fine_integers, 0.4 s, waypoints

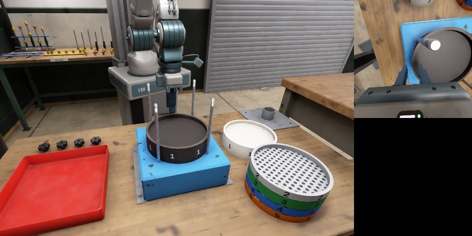R 452 -84 176, 0 0 -100, 94 -33 0, 30. Base. Camera 943 -386 461, -72 48 -50, 55 83 1
45201,-8351,17552,-25592,-18219,48,2958,0,0,0

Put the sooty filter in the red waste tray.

45112,-8314,14639,-25614,-18223,30,2958,-8,0,-2
